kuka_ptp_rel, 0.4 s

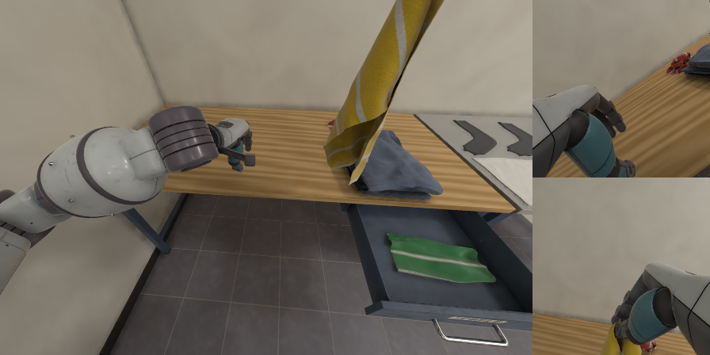R joints -6 114 82 124 81 -63 81, 628 -187 1414, 45 43 -78, 89 -16 42, 0, tips 19 48 154, 30 60 154, 6 63 154. L joints 87 49 -53 140 28 -92 64, 642 115 1003, 34 -3 -94, -94 9 -34, 50, tips 21 -22 153, 30 -93 155, 6 -93 155. Torso joints 375. Base. Head 5 45. Camera 235 8 1328, 70 6 -71, 9 -100 0

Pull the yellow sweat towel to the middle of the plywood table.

R: PTP_REL {A1 0.04, A2 -0.06, A3 0.03, A4 0.05, A5 0.03, A6 -0.03, A7 -0.01}
L: PTP_REL {A1 0.03, A2 -0.02, A3 -0.01, A4 0.06, A5 -0.01, A6 -0.08, A7 0.02}
L: GRIP(50.2)
SET_base({forward 4.2, left 34.6, turn_left -0.06})
